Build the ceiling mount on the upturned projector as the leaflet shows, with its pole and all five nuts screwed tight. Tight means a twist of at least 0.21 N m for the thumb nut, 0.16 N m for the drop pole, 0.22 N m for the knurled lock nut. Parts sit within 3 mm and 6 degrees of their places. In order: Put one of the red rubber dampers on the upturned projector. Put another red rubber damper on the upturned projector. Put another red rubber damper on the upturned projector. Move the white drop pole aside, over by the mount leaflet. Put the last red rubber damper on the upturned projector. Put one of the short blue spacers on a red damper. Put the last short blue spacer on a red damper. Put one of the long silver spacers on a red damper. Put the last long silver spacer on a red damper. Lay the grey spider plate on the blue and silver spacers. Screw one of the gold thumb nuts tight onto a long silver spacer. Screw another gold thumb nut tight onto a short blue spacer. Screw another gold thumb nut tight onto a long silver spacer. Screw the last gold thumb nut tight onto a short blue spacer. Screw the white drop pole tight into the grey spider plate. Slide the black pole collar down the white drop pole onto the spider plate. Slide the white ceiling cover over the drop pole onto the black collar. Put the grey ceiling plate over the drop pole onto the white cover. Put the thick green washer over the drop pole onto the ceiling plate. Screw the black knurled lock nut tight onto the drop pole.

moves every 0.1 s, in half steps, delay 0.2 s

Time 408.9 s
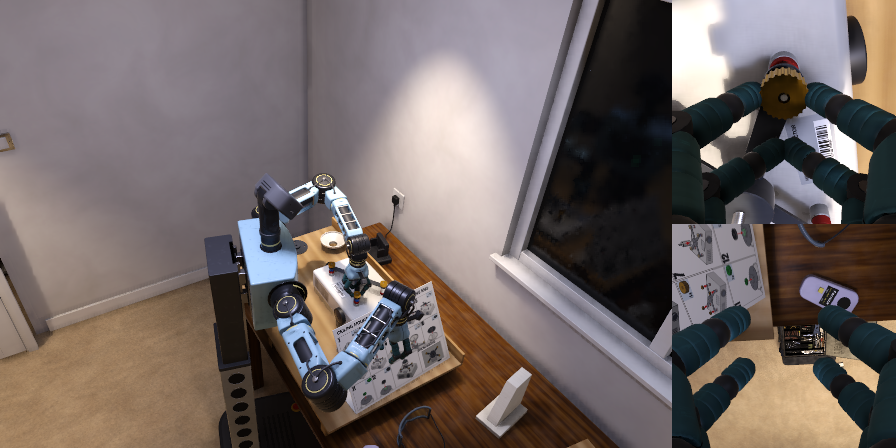C537 R549796499500600500546500411038t519473631i519528631m481527631r481473631e501772450 L528840607500600500403500476020t519518630i519482631m481495626r481505626e495771675

L509498501501564498500
L509498501500564500500
L508498498500564500500
L508498498500564500500t499478491i501536479r500480487
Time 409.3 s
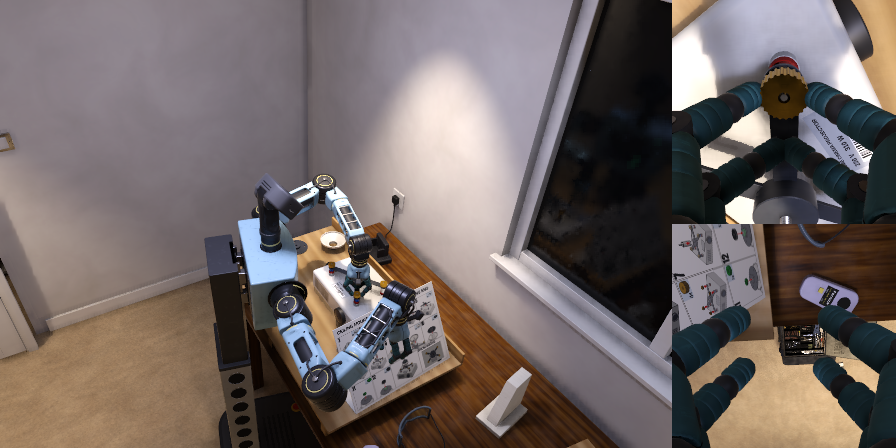C537 R549796499500600500546500411038t519473631i519528631m481527631r481473631e501772450 L530840607500600500401500511020t519518630i519482631m481495626r481505626e496772674

L507500497498562499500e506494492
Re500496500 L504500498498546499500
Le503494495
hold
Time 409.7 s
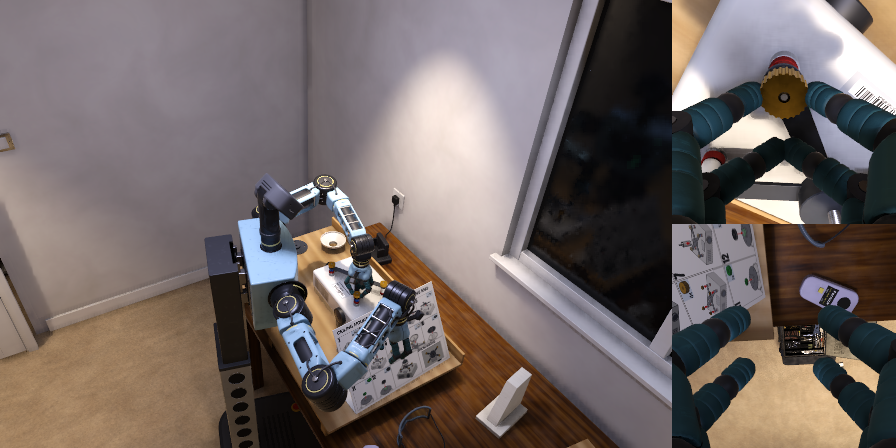C537 R549796499500600500546500411038t519473631i519528631m481527631r481473631e501772450 L532840606500600500411500545020t519518630i519482631m481495626r481505626e497772673

hold
hold
hold
L500498500500516500500
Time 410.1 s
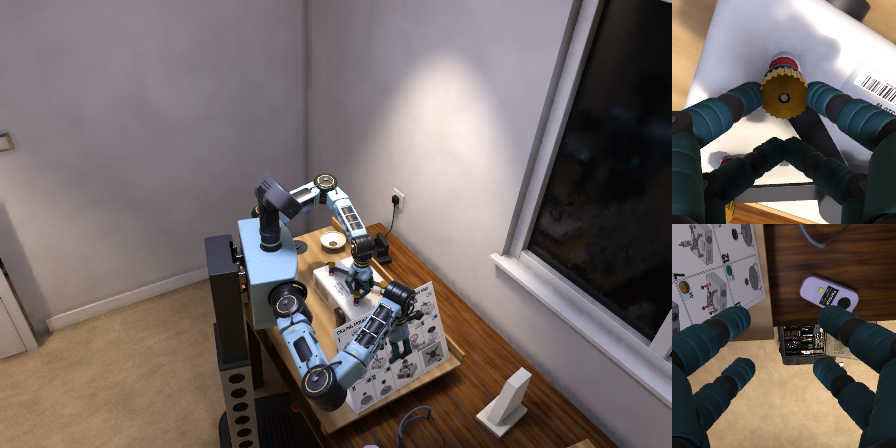C537 R549796499500600500546500411038t519473631i519528631m481527631r481473631e500772450 L532840606500600499416500554020t519518630i519482631m481495626r481505626e497771673

L501498498501526498500
L501498498501526498500
Li501536479
L499500502500508500500t499477490i501536479
Li501536479
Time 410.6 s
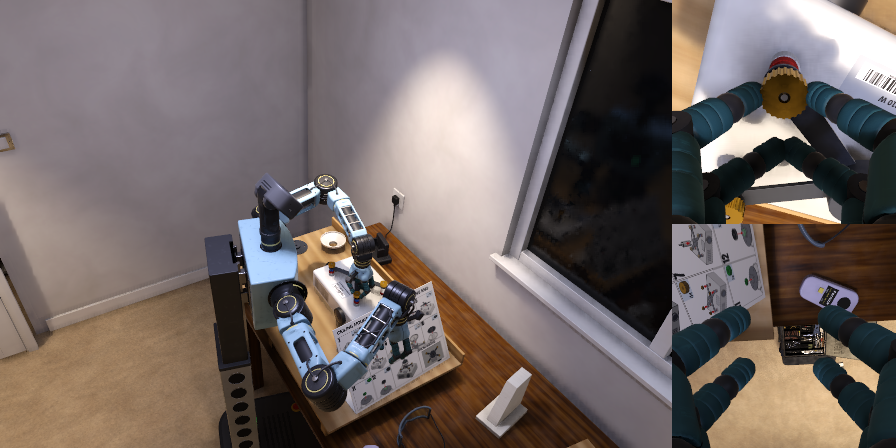C537 R549796499500600500546500411038t519473631i519528631m481527631r481473631e500772450 L532840606500600500421500562020t519519630i519482631m481495626r481505626e497771673

Li502536479
Li502536479
L497498501t499488496i501520492m500510495r500490495
L497496501t499500500i500499500m500501500r500501500
Lt500502500i500498500m500498500r500502500
L499496502t500504500i500496500m500496500r500504500
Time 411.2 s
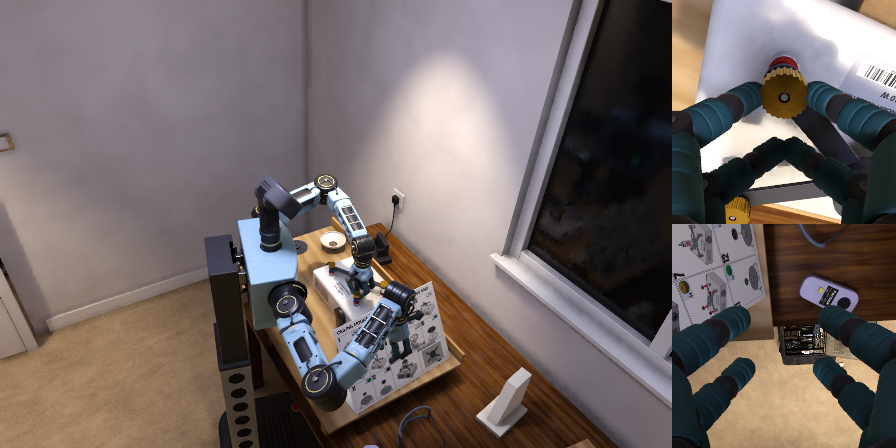C537 R549796499500600500546500411038t519473631i519528631m481527631r481473631e500772450 L532840606500600500423500564021t519519630i519482631m481495626r481506627e497771673

L497484501t500509500i500492500m500486502r500513502
L495460497t500510500i500492500m500484503r500516503
L482448469t499504501i500495500m500485504r500515503
L465454426m500489503r500510502
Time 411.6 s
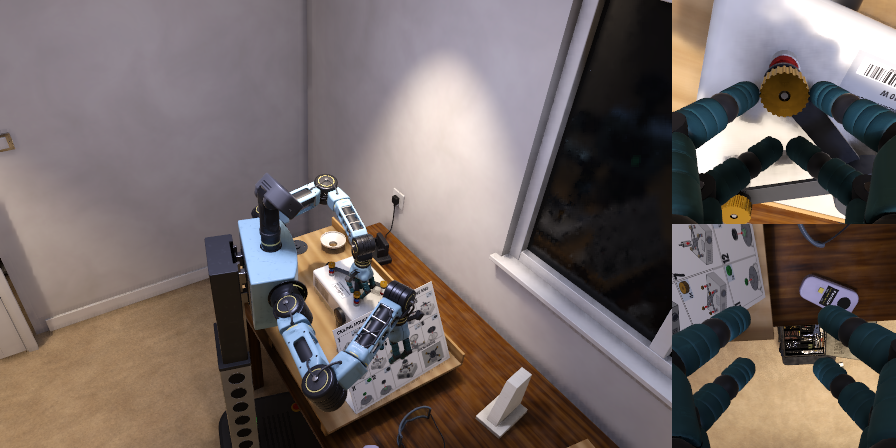C537 R549796499500600500546500411038t519473631i519528631m481527631r481473631e500772450 L533839606500600500423500564031t519524630i519477631m481490627r481511627e497770673

L447470384500498500500
L436488357t500499500m500496501r500503501
L432500349500496500500
L431510351
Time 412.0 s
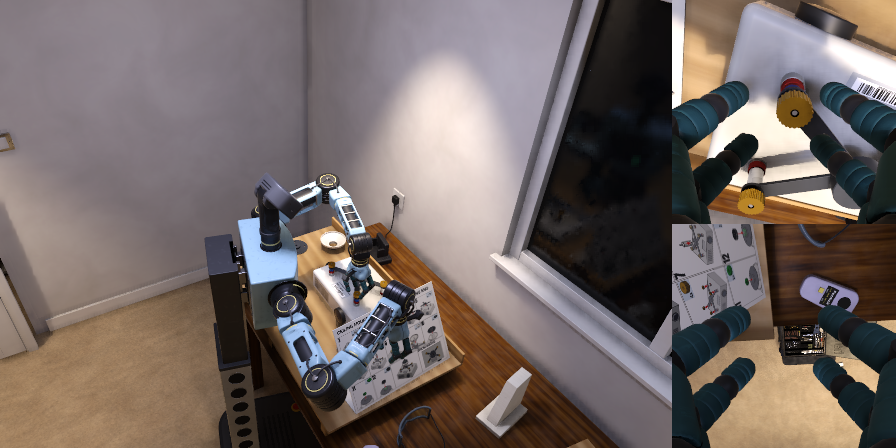C537 R549796500500600500546500411038t519473631i519528631m481527631r481473631e500772450 L528832596500600500423500564040t518528631i519472631m481474631r481526630e501767667

L440524374m500499500r500501500
L456542411497498501500
L473546451
hold
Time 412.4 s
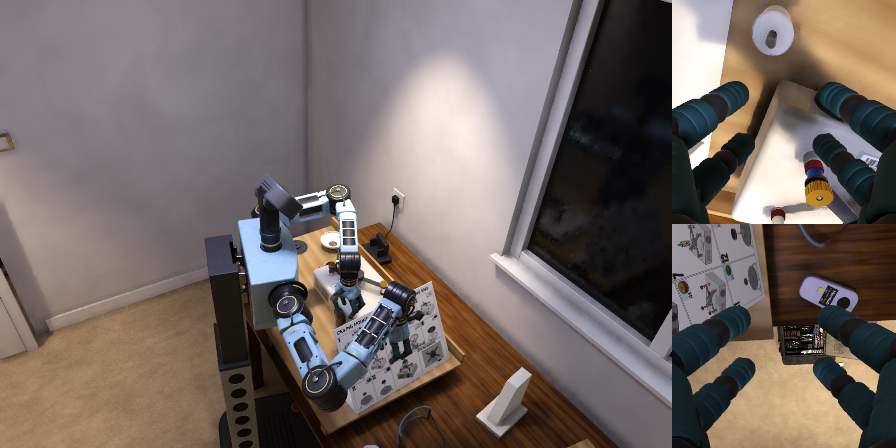C537 R549796499500600500546500411038t519473631i519528631m481527631r481473631e500772450 L518833572500600501422499563040t519528631i519472631m481473631r481527631e511767648

L493516496
hold
hold
hold
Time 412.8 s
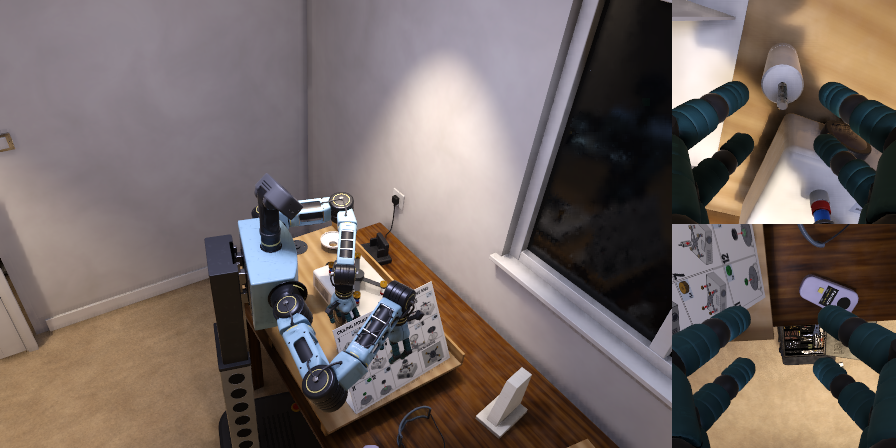C537 R549796500500600500546500411038t519473631i519528631m481527631r481473631e501772450 L515838566500600500422499562040t519528631i519472631m481472631r481528631e512770642

L499518502
L501538503
L501558503
L501570503498498499500
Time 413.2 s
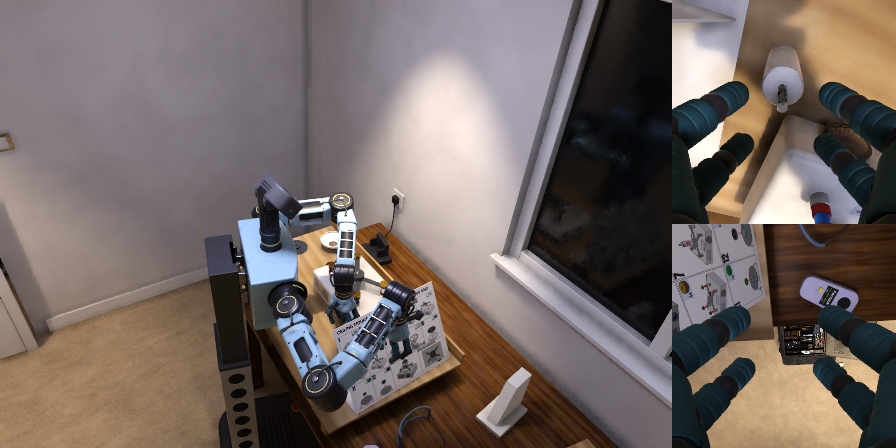C537 R549796499500600500546500411038t519473631i519528631m481527631r481473631e500772450 L515839566500600500422500562040t519528631i519472631m481472631r481528631e512771642

L499576502
L498576503
L498568503
L496558502
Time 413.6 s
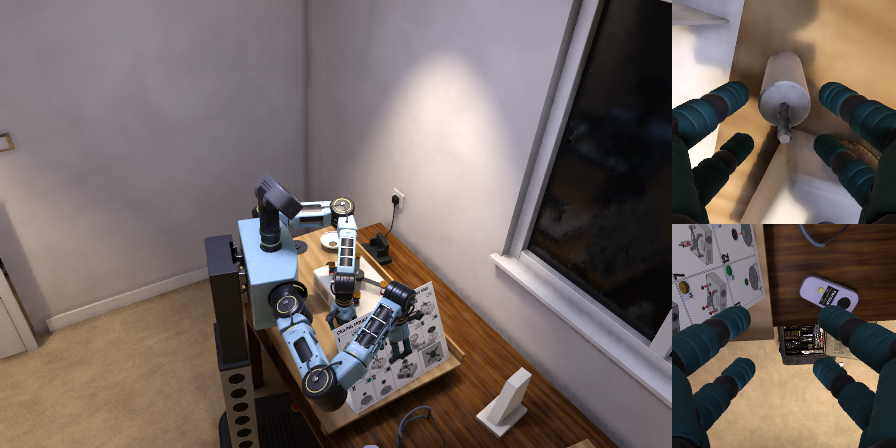C537 R549796499500600500546500411038t519473631i519528631m481527631r481473631e501772450 L516850566500600500421500562040t519528631i519472631m481472631r481528631e513776641

L497538501
L497520501
hold
hold
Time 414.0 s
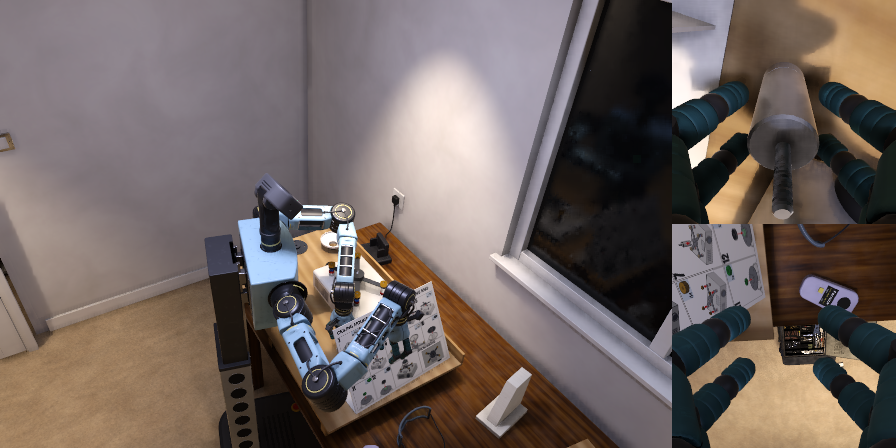C537 R549796499500600500546500411038t519473631i519528631m481527631r481473631e500772450 L516860566500600500421500562040t519528631i519472631m481472631r481528631e513781639

hold
Lt500494500i500506500m500506500r500494500
Lt500488500i500512500m500512500r500488500
Lt500488500i500512500m500512500r500488500
Lt500492500i500509500m500509500r500491500
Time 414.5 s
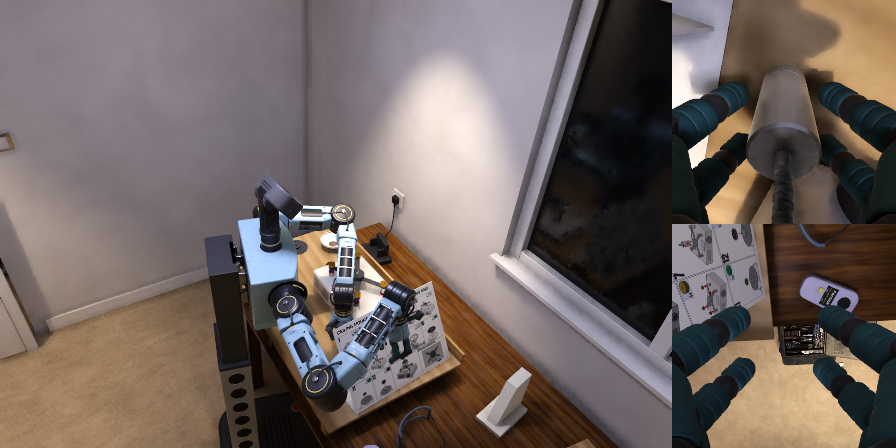C537 R549796499500600500546500411038t519473631i519528631m481527631r481473631e501772450 L516861566500600499421501562037t519527631i519473631m481473631r481527631e513781639

Lt500494498i500509497m500509497r500491497
Lt500486493i500521490m500521490r500480490
Lt500482491i500528485m500528485r500473486
Lt500487493i500521489m500522489r500480490
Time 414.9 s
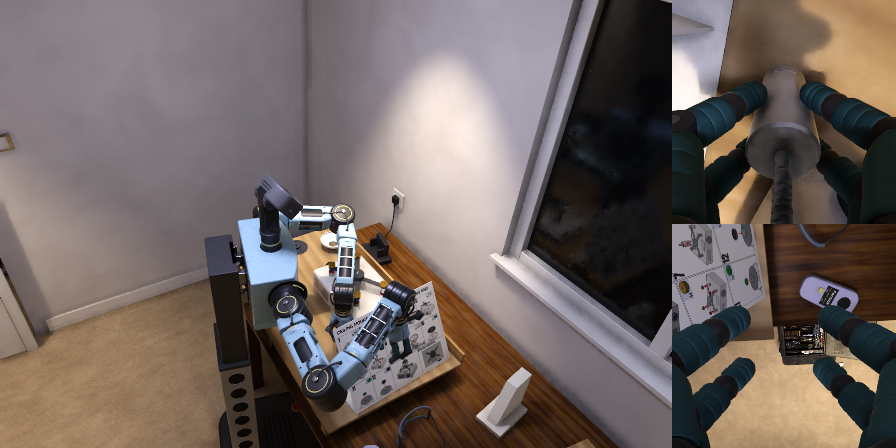C537 R549796499500600500546500411038t519473631i519528631m481527631r481473631e501772450 L516861566500600499421501562017t519516632i519483632m481483632r481517631e513781639

Lt499487494i500522489m500522489r500479490
hold
hold
L499472502500486500500
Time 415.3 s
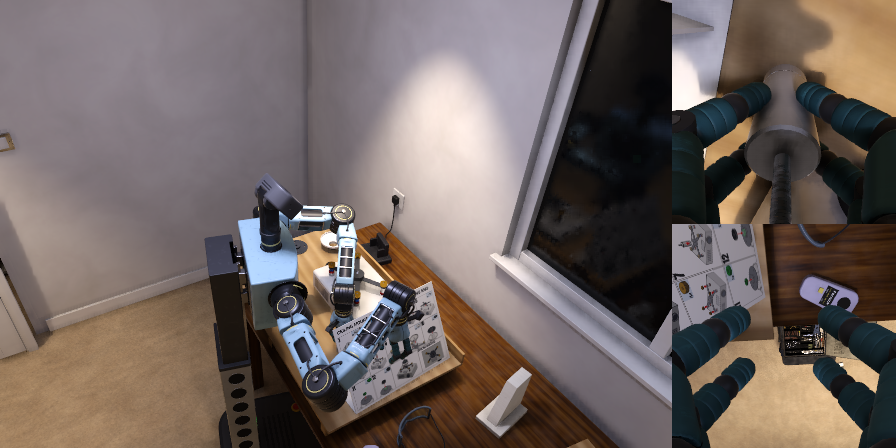C537 R549796499500600500546500411038t519473631i519528631m481527631r481473631e501772450 L516861566500600499421500562013t519514630i519485630m481485630r481515630e513781639

L498446503502468501500
L497424512502436501500
L496416521500408500500t500486494i500523489m500524488r500477489
Re498500499 L494420534500388500500t500483493i500526486m500527485r500474486e492458538
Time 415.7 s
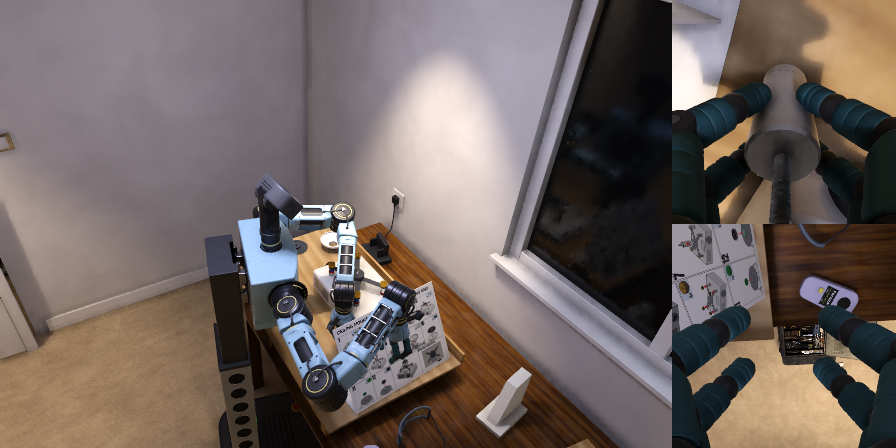C537 R549796499500600500546500411038t519473631i519528631m481527631r481473631e500772450 L516856566500600500415500553013t519515630i519485630m481485630r481515630e513780640

L494428542500380500500t499481491i500529483m500530482r500471483
L494440549500376500500t499480490i500531482m500531481r500470482
L492450552500374500500
L492456555500374500500
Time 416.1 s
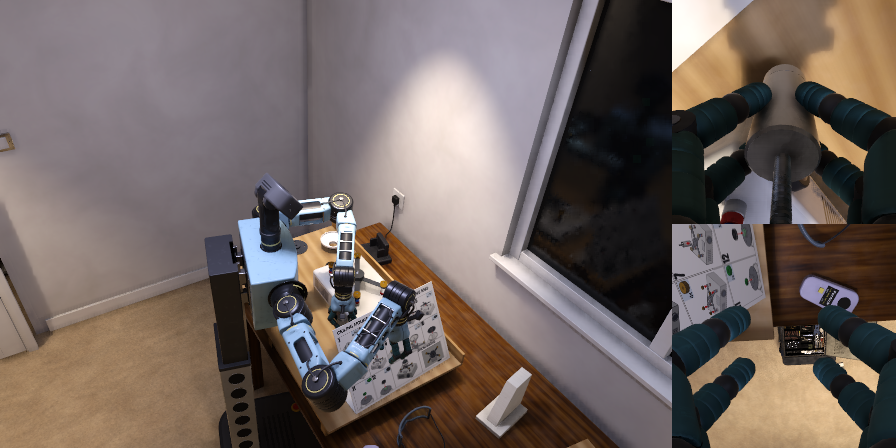C537 R549796499500600500546500411038t519473631i519528631m481527631r481473631e500772450 L515844572500600500400500496012t519514629i519485630m481485630r481514630e512773646

L491462557500374500500
L493466558500374500500
L491470557500374500500
L494472556500376500500
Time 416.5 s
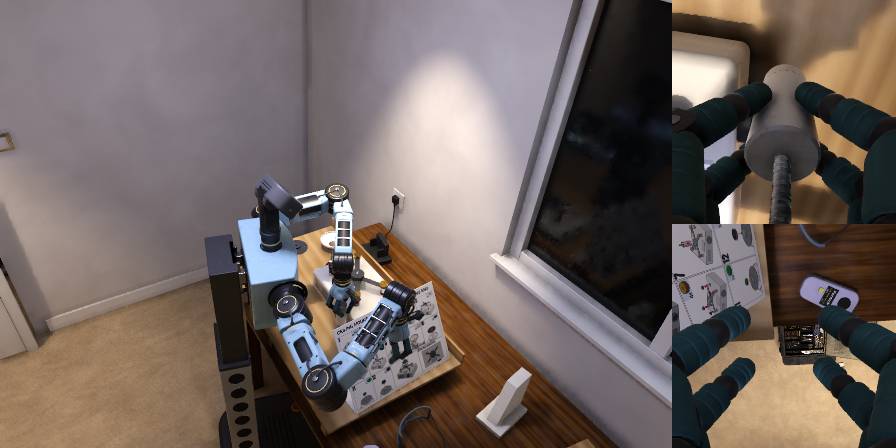C537 R549796499500600500546500411038t519473631i519528631m481527631r481473631e500772450 L514837580501600500427500432012t519514629i519485630m481485630r481514630e508770655

L497472555502376501500
L498472554502376501500e470476542
L501472553500374500500
L504472553500374500500
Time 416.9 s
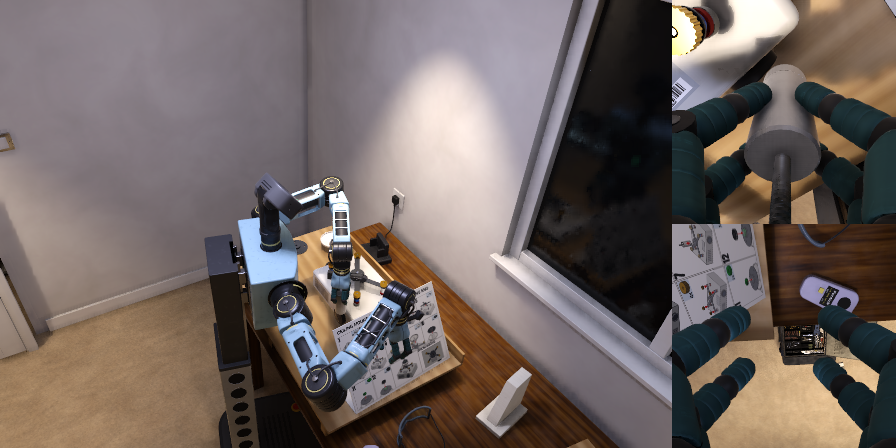C537 R549796499500600500546500411038t519473631i519528631m481527631r481473631e500772450 L514832589501600500488500401012t519514629i519485630m481485630r481514630e504767664

L505472554500374500500
L508472553500376500500
L509474552500376500500t499481491
L512474551500376500500
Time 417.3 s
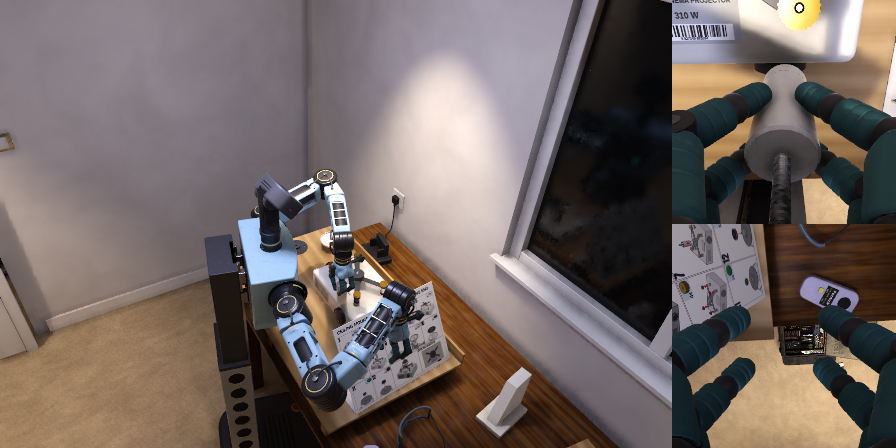C537 R549796499500600500546500411038t519473631i519528631m481527631r481473631e500772450 L515828598501600500555500417012t519514629i519485630m481485630r481514630e498764671

L515472550500376500500e464478529
L519472551500376500500
L522472550500374500500
L525472550500374500500
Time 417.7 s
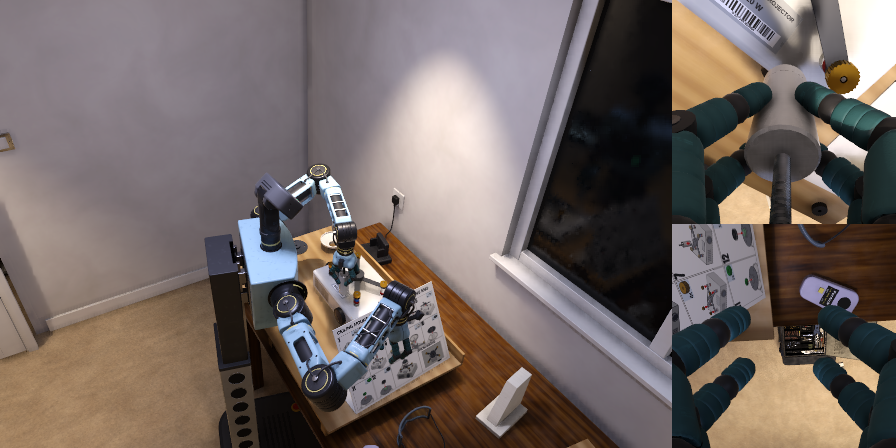C537 R549796499500600500546500411038t519473631i519528631m481527631r481473631e500772450 L517824606501600500596499472012t519514629i519485630m481486630r481514630e492762677

L527470549500374500500
L532470550500376500500
L535470549500376500500e478484512
L536470550500376500500e479482510
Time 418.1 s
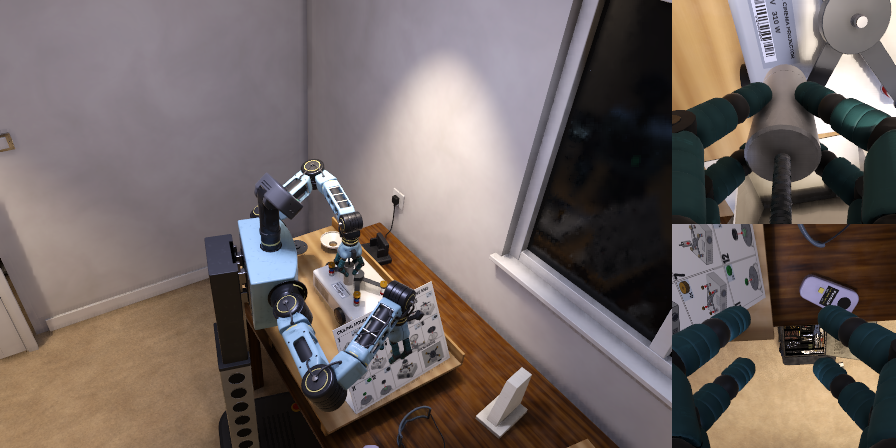C537 R549796499500600500546500411038t519473631i519528631m481527631r481473631e500772450 L522819614500600500591500541012t519514629i519485630m481486630r481514630e486759681

L540468553500376500500e480482508
L544466557500376500500e481484507
L544470560500378500500
L538492551501394498500
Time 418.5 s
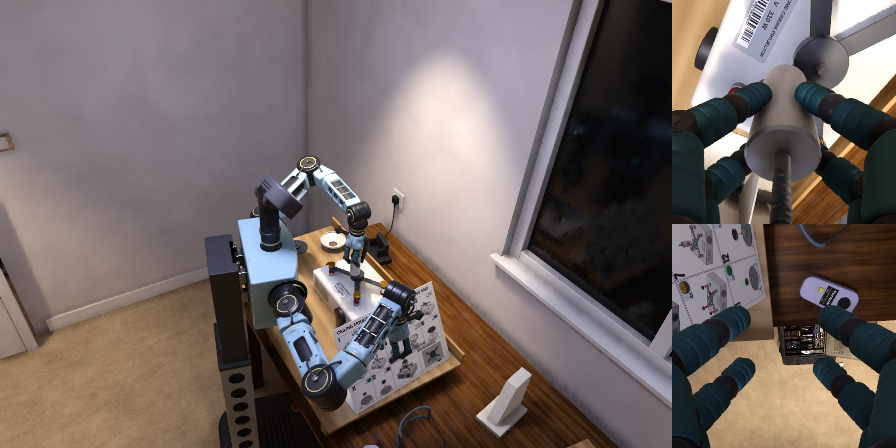C537 R549796500500600500546500411038t519473631i519528631m481527631r481473631e500772450 L528815622500600500543500590012t520514629i519485630m481486630r481514630e483757683

L528516540501416498500
L515522524501446498500
hold
L499504504
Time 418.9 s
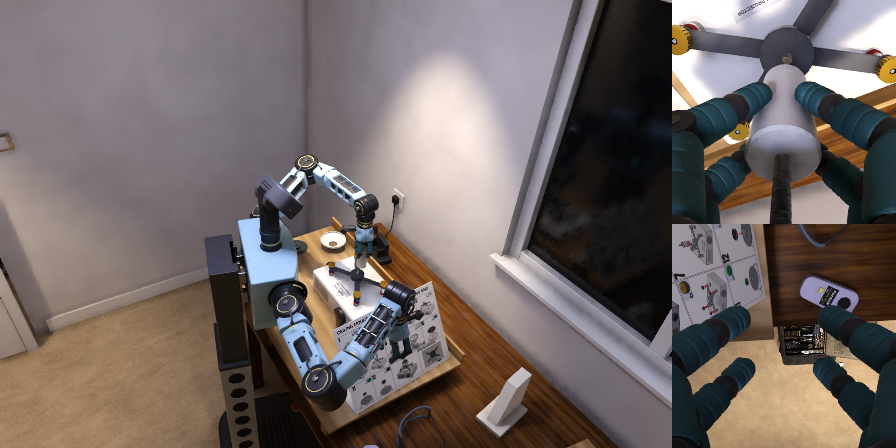C537 R549796500500600500546500411038t519473631i519528631m481527631r481473631e500772450 L535814630499600500487500599012t520514629i519485630m481486630r481514630e480756684

Lt498482491i501531481m501531481r501470482
Li501531481m501531481r501470482
Li501531481m501531481r501470482
L496500499t499482492i501530482m501531482r501470482
L493502500i501530482m501531481r501470482
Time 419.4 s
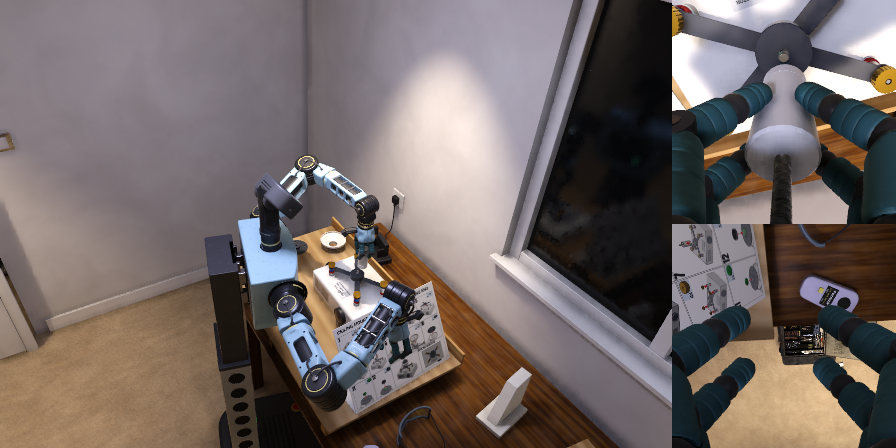C537 R549796500500600500546500411038t519473631i519528631m481527631r481473631e500772450 L535815631500600501479499598012t519514629i519485630m481486630r481514630e480757684

L488504499498500499500i501531482m501531481r501470482
L487506498i501531482m501531482r501470482
L485508497i501530482m501531482r501470482
L485508497i501530482m501531482r501470482
L485508497i501530482m501531482r501470482
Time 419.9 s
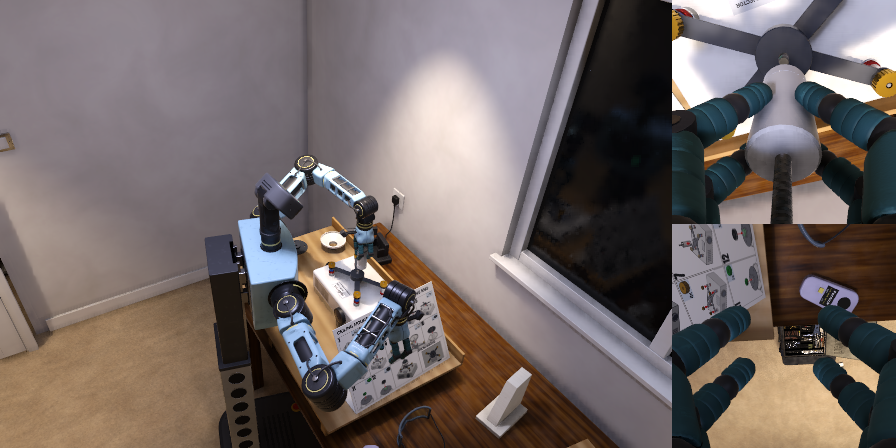C537 R549796500500600500546500411038t519473631i519528631m481527631r481473631e500772450 L534816631500600500479500598012t519514629i519485630m481486630r481514630e480757685

L487508498i502531482m502531482r502470482
L487508498i502531482m502531482r502470482
L485508497t498482492i502530482m502531482r502470482
L487508498i502530482m502531482r502470482
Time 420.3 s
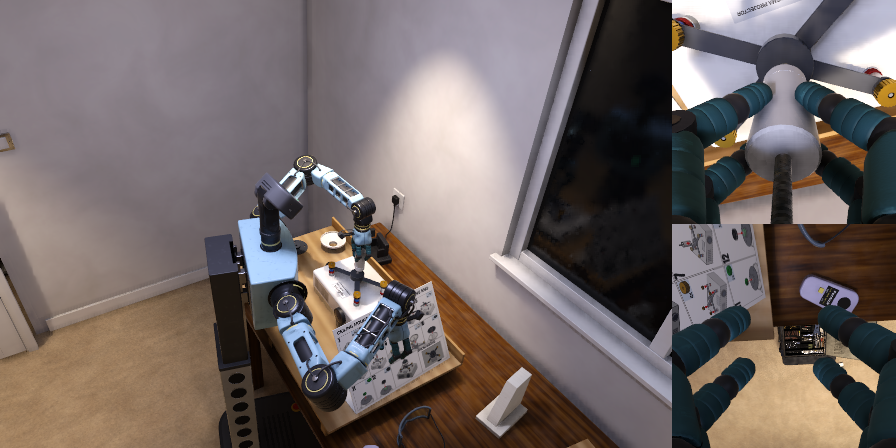C537 R549796500500600500546500411038t519473631i519528631m481527631r481473631e500772450 L532818630500600500479500598012t520514629i519485630m481486630r481514630e479758685

L491510499i502530482m502531482r502470482
L496512499i502530482m502531482r502470482
L497512501i502530482m502531482r502470482
L497512501i502530482m502531482r502470482
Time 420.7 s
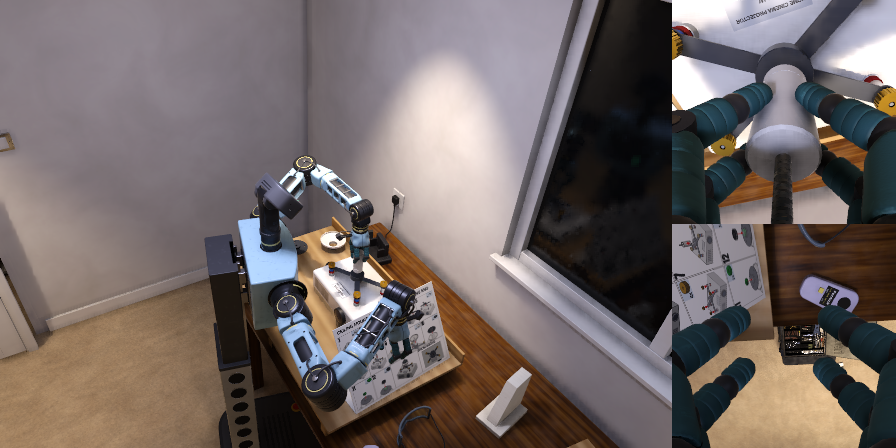C537 R549796500500600500546500411038t519473631i519528631m481527631r481473631e500772450 L531820630500600500479500598012t519514629i519486630m481486630r481514630e478758686

L497512501i502530482m502531482r502470482
L497510501i502530482m502531482r502470482
L497506501i502530482m502531482r502470482
Li502530482m502530482r502470482
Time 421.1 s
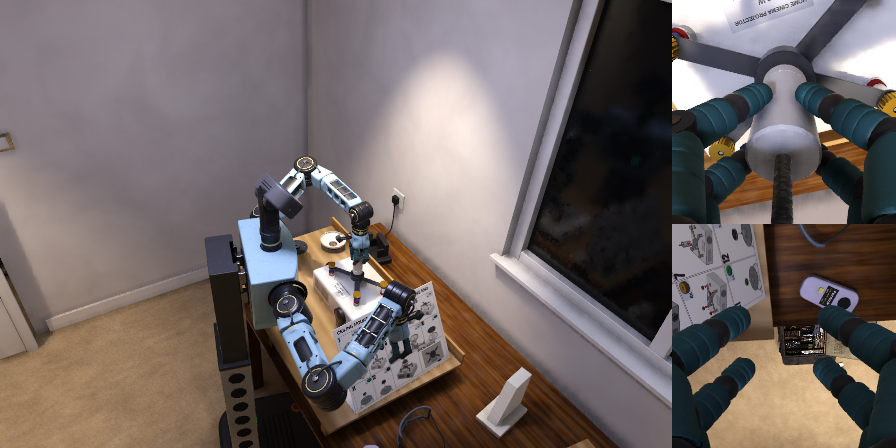C537 R549796500500600500546500411038t519473631i519528631m481527631r481473631e500772450 L531822630500600500479500598012t519514629i519486630m481486630r481514630e479759686

Li502530482m502530482r502470482
L497498501i502530483m502530482r502470482
Li502530483m502530482r502470482
Li502530482m502530481r502470482
Li502530482m502530482r502470482
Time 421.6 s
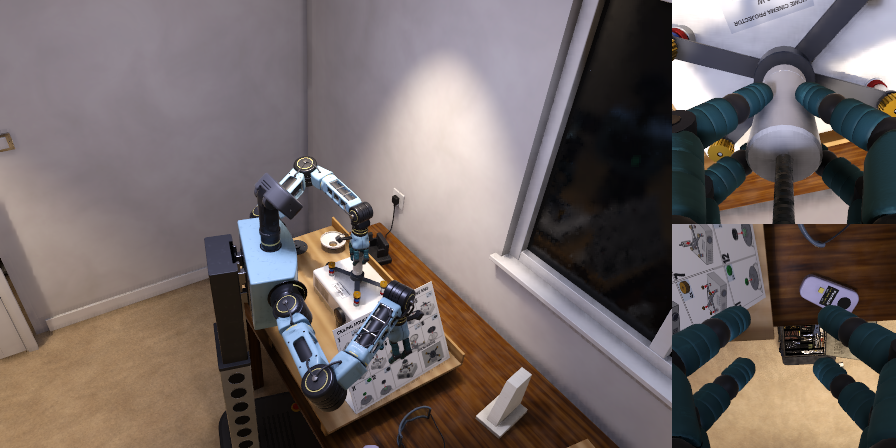C537 R549796500500600500546500411038t519473631i519528631m481527631r481473631e500772450 L531822630500600500479500598012t519514630i519486630m481486630r481514630e479759686

Li502530482m502530482r502470482
Li502530482m502530482r502470482
L497498501500514500500i502530482m502530482r502470482
L497498501500552500500i502530482m502530482r502470482
L497500501500594500500i502530482m502530482r502470482
L496500499500624500500i502530482m502530482r502470482
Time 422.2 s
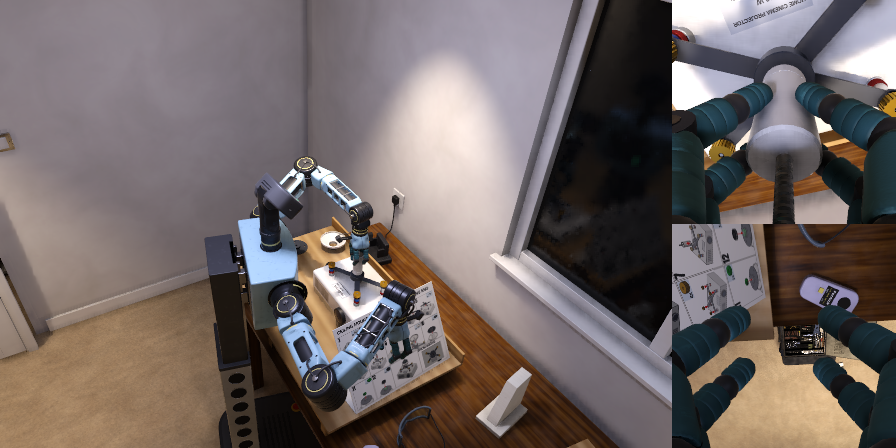C537 R549796500500600500546500411038t519473631i519528631m481527631r481473631e500772450 L531822630500600500483500599012t519514630i519486630m481486630r481514630e479759686

L496500499500636500500i502530482m502530482r502470482
L496500499500640500500i502530482m502530482r502470482e503506499
L496500499500640500500i502530482m502530481r502469481
L496498499501640498500i502530482m502530481r502469481
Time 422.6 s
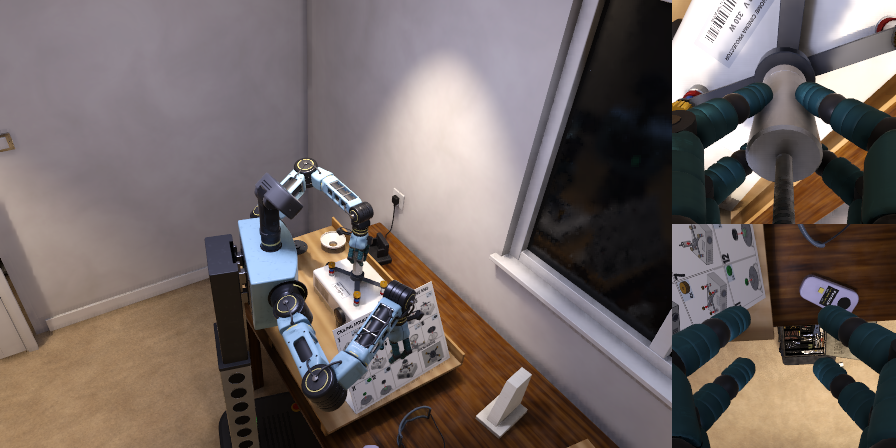C537 R549796500500600500546500411038t519473631i519528631m481527631r481473631e500772450 L531822630500600499547501588012t519514630i519486630m481486630r481514630e479761686

L496500502501642498500i502530482m502530481r502469481
L496500502501642498500i502530483m502530482r502469482e503506499
L496500502500642500500i502530483m502530482r502469482
L496500502500640500500i502530482m502530482r502469481
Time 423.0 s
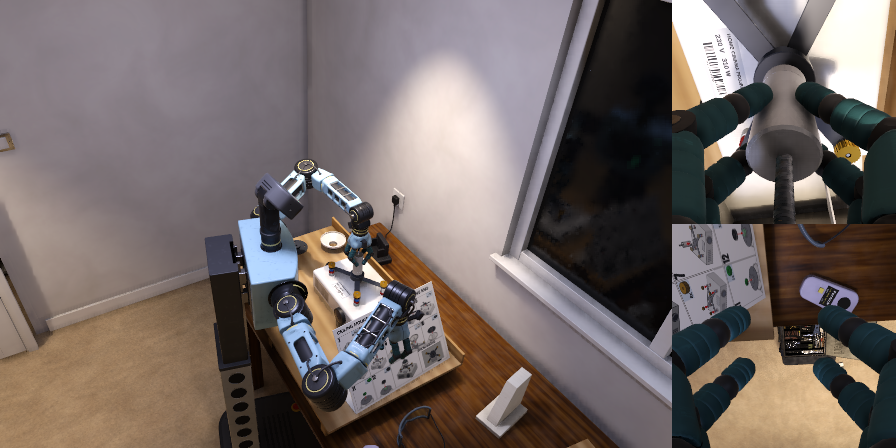C537 R549796500500600500546500411038t519473631i519528631m481527631r481473631e500772450 L531822630500600500596500528012t519514630i519486630m481486630r481514630e479762687

L496500502500640500500i502530482m502530482r502469481
L496500502501640498500i502530482m502530482r502469481
L496500502500642500500i502530482m502530482r502469481e499502502
L496500502498642499500i502530482m502530482r502469481
